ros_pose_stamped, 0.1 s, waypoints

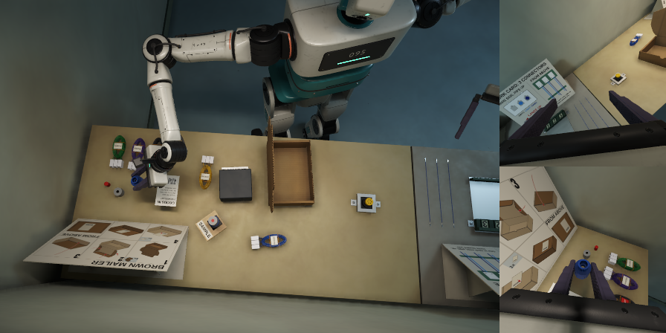R 266 -741 154, 1 -67 -74, -100 3 -4, 37. L 461 342 319, 65 -41 -64, -69 -68 -26, 128. Base. Camera 601 -433 1256, -25 7 -96, 25 97 1
right_pose: {position: {x: 0.2662, y: -0.7409, z: 0.1542}, orientation: {x: 0.646, y: -0.674, z: 0.262, w: 0.245}}
right_gripper: {position: 0.0370}
left_pose: {position: {x: 0.4610, y: 0.3422, z: 0.3192}, orientation: {x: 0.812, y: -0.400, z: 0.423, w: 0.047}}
left_gripper: {position: 0.1280}
base: {forward: 0.0000, left: 0.0000, turn_left: 0.000}

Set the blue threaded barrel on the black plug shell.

right_pose: {position: {x: 0.3128, y: -0.6991, z: 0.1728}, orientation: {x: 0.674, y: -0.649, z: 0.272, w: 0.224}}
right_gripper: {position: 0.0273}
left_pose: {position: {x: 0.4610, y: 0.3421, z: 0.3196}, orientation: {x: 0.812, y: -0.400, z: 0.423, w: 0.047}}
base: {forward: 0.0001, left: -0.0001, turn_left: 0.000}
